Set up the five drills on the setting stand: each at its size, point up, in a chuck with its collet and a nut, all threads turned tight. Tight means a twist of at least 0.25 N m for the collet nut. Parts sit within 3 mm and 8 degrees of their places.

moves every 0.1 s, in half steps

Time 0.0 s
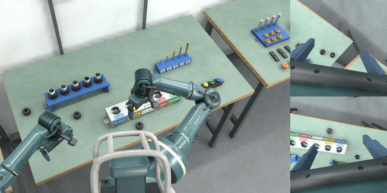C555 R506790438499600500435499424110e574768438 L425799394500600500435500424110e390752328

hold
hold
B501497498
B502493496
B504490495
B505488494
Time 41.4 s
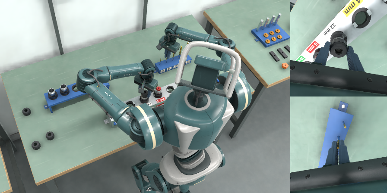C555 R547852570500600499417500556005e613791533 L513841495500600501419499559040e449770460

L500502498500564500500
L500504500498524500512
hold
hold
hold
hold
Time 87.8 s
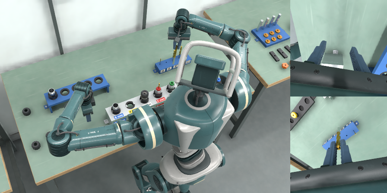C555 R553813550500600500400500499011e626775533 L440843459501600500467500594058e431772388

R434474410500480500500 L403528456500506502500
R436474410498480500500e447478507 L405526456500506500500
R436476410498482500500e444462504 L405526458500506500500
R436474410500482500500e438460501 L405526456500506502500
R436474410500480500500 L405526456500506502500
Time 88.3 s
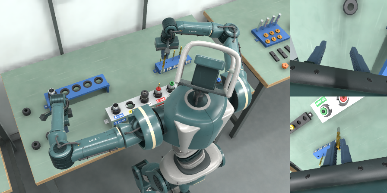C555 R536806526501600500402501481011e611768534 L414850447500600500472500596058e434777378

R436476410498480502500 L404528454500506500500
R436474410500482502500 L403526458500506500500
R436476410500482500500e420462482 L405528458500506502500
R436478410500480500500e420452474 L405530458500506502500
R442488420500480500500e428468474 L415532461500506502500
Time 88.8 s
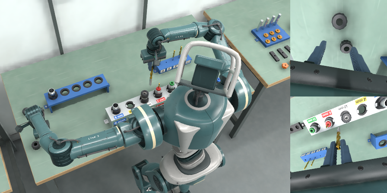C555 R519800502501600500407501463011e590759530 L388858436501600500478500597058e433777380

R453502434500482500500e439490478 L433532469500508502500
R471508457498486500500e460498485 L457524482
R488506481e483504494 L481512492
R499500496500498502500e498502500
hold
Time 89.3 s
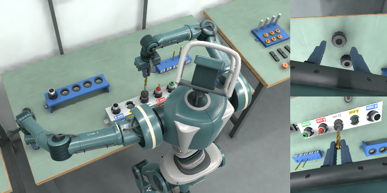C555 R514801494500600500410500456011e580758527 L381862432500600500481500598058e431777386

hold
R500506498 L494516499
R503514497 L490530498
R502520498e503506503 L494534499e497514516
R502524502e505514505 L498530500
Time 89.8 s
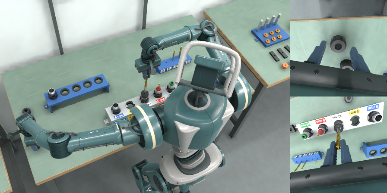C555 R514805494500600500410500456011e581759527 L380868432500600500480500598058e430778388

R500520502e503514505 L500524498
R500514500 L500516500502502500473
L500510500
L500506500500500500500
R500500500498500500500
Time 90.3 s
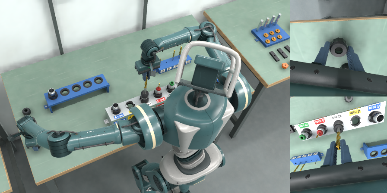C555 R514807494500600500410500456011e581761528 L379871432500600500481500598041e430779390

hold
hold
hold
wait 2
R500512498
R500530498
